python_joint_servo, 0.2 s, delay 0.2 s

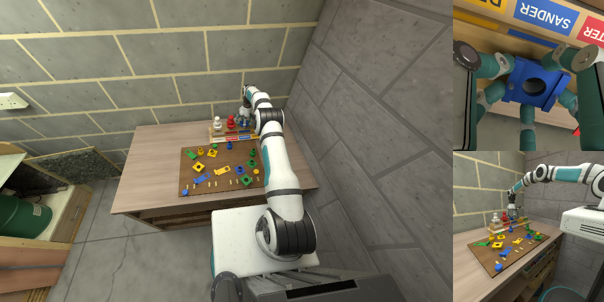R joints 4 71 42 1 67 -59, 793 -50 109, 0 1 -100, 57 82 1, 54, tips 0 -34 144, 33 -11 145, 23 32 146, -20 25 145, -26 -17 143. Torso joints 760. Base. Head -7 54. Camera 17 177 876, 58 -7 -81, -12 -99 0
arm.servo_j([0.072, 1.239, 0.736, 0.010, 1.169, -1.035])
arm.gripper.move(0.054)
arm.move_thumb(0.000, -0.034, 0.144)
arm.move_index(0.033, -0.011, 0.145)
arm.move_middle(0.023, 0.032, 0.146)
arm.move_ring(-0.020, 0.025, 0.145)
arm.move_little(-0.026, -0.017, 0.143)
torso.move(0.760)
base.move(0.000, 0.000, 0.000)
head.move(-0.120, 0.948)

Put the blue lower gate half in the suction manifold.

arm.servo_j([0.069, 1.235, 0.741, 0.001, 1.165, -1.021])
arm.gripper.move(0.057)
arm.move_thumb(0.000, -0.035, 0.144)
arm.move_index(0.035, -0.011, 0.145)
arm.move_middle(0.024, 0.034, 0.146)
arm.move_ring(-0.021, 0.026, 0.145)
arm.move_little(-0.026, -0.016, 0.143)
